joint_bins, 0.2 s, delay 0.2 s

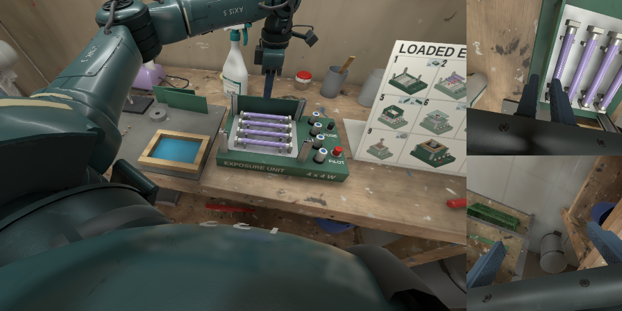R joints 104 92 -83 131 -77 106 -110, 290 -367 162, 1 -1 -100, 49 87 0, 110. L joints 98 41 -90 78 -85 96 -26, 543 251 134, 0 0 -100, -89 -45 0, 16. Torso joints 382. Base. Head 36 50. Camera 92 45 425, 52 38 -77, 59 -81 0

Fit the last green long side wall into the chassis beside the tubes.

128 128 128 127 128 128 127 255 135 156 124 156 132 129 126 70 128 128 128 128 128 128
